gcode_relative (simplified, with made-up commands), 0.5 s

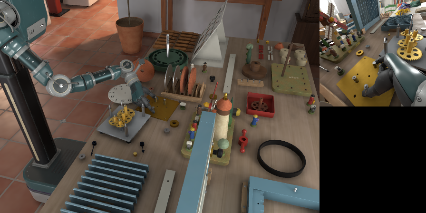R 650 -1 817, 74 7 -67, 10 -99 1, 58, tips 15 -3 125, 15 97 126, 6 44 69, -10 40 61, -21 39 55. Base. Camera 952 -995 1622, -21 76 -62, 97 25 -2

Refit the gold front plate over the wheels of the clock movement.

G91 G1 X1.2 Y-0.1 Z15.5 A0.5 B-4.9 C-0.2 S42.9
M100 (thumb) 1.2 0.8 0.2
M100 (middle) 0.0 0.1 -3.4
M100 (ring) 0.1 0.4 -3.1
M100 (little) 0.0 1.7 -3.4
